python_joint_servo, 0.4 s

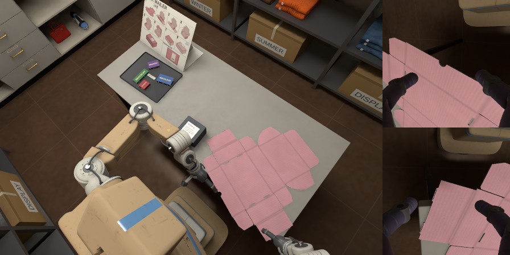R joints 106 65 -120 120 -63 4 52, 307 -344 70, 1 21 -98, 0 98 21, 76, tips 0 -46 146, 0 46 147. L joints 75 21 -85 116 -64 -14 87, 293 0 84, 0 -51 -86, 0 86 -51, 76, tips 0 47 146, 0 -46 147. Torso joints 494. Base. Camera 182 -126 1125, 24 34 -91, 68 -73 -9
right.servo_j([1.857, 1.139, -2.098, 2.091, -1.102, 0.077, 0.915])
right.gripper.move(0.076)
right.move_thumb(0.000, -0.046, 0.146)
right.move_index(0.000, 0.046, 0.147)
left.servo_j([1.316, 0.367, -1.486, 2.017, -1.117, -0.243, 1.516])
left.gripper.move(0.076)
left.move_thumb(0.000, 0.047, 0.146)
left.move_index(0.000, -0.046, 0.147)
torso.move(0.494)
base.move(0.000, 0.000, 0.000)

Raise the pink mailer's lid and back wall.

right.servo_j([1.856, 1.142, -2.099, 2.088, -1.101, 0.079, 0.909])
right.move_thumb(0.000, -0.047, 0.146)
left.servo_j([1.317, 0.363, -1.487, 2.014, -1.118, -0.243, 1.518])
left.gripper.move(0.077)
base.move(0.029, 0.004, -0.073)
